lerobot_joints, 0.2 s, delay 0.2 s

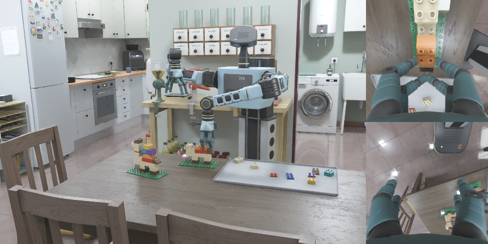R joints 98 89 -62 133 117 -116 -39, 290 -319 334, 0 0 -100, 0 100 0, 112, tips 19 -66 131, 19 66 131, -19 66 131, -19 -66 131. L joints 92 25 -105 93 -91 75 -88, 473 63 101, 3 0 -100, -92 -39 -3, 24, tips 18 19 130, 19 -22 131, -19 -5 126, -19 5 126. Torso joints 656. Camera 1880 1183 609, -72 -66 -21, -67 74 -2
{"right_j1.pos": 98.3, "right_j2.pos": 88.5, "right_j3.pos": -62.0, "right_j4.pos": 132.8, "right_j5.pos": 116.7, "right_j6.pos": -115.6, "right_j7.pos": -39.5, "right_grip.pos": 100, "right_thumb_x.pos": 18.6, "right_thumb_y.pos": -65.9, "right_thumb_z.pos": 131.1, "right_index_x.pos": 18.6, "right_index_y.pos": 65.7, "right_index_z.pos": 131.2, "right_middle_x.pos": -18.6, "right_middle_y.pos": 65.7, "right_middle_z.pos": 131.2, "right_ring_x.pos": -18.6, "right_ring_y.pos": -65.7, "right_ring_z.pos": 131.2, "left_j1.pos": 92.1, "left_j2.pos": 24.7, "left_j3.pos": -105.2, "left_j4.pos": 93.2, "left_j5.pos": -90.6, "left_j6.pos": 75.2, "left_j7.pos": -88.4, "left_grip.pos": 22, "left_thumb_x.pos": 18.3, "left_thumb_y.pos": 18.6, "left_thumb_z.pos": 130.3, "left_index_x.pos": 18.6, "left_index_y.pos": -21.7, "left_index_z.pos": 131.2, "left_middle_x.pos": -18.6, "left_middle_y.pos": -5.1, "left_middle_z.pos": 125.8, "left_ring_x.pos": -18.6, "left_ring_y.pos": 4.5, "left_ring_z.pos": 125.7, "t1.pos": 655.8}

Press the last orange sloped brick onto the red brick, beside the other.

{"right_j1.pos": 98.3, "right_j2.pos": 88.3, "right_j3.pos": -62.0, "right_j4.pos": 132.6, "right_j5.pos": 116.7, "right_j6.pos": -115.8, "right_j7.pos": -39.4, "right_grip.pos": 100, "right_thumb_x.pos": 18.6, "right_thumb_y.pos": -65.8, "right_thumb_z.pos": 131.2, "right_index_x.pos": 18.6, "right_index_y.pos": 65.7, "right_index_z.pos": 131.2, "right_middle_x.pos": -18.6, "right_middle_y.pos": 65.7, "right_middle_z.pos": 131.2, "right_ring_x.pos": -18.6, "right_ring_y.pos": -65.7, "right_ring_z.pos": 131.2, "left_j1.pos": 92.1, "left_j2.pos": 24.6, "left_j3.pos": -105.1, "left_j4.pos": 93.1, "left_j5.pos": -90.6, "left_j6.pos": 75.3, "left_j7.pos": -88.5, "left_grip.pos": 8, "left_thumb_x.pos": 18.3, "left_thumb_y.pos": -12.4, "left_thumb_z.pos": 113.3, "left_index_x.pos": 18.6, "left_index_y.pos": 24.3, "left_index_z.pos": 101.2, "left_middle_x.pos": -18.6, "left_middle_y.pos": 21.7, "left_middle_z.pos": 105.9, "left_ring_x.pos": -18.6, "left_ring_y.pos": -21.6, "left_ring_z.pos": 106.0, "t1.pos": 655.0}
